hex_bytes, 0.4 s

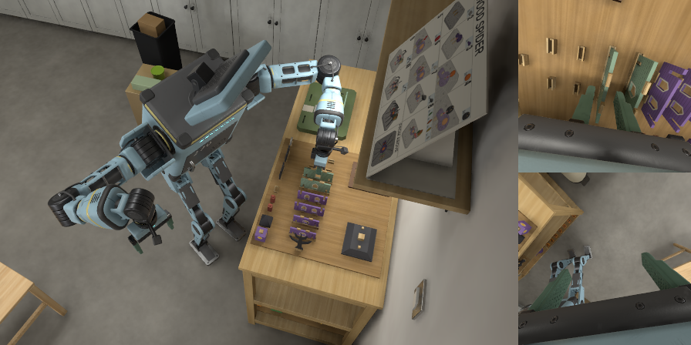R -339 1247 596, 0 100 0, -72 0 -69, 110. L 244 1529 1049, -1 100 0, -28 -1 -96, 31. Base. Camera 1634, -1 83 56, 100 1 0

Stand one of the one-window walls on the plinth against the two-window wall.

8008008008008008000007F7807962800800800B87800800800
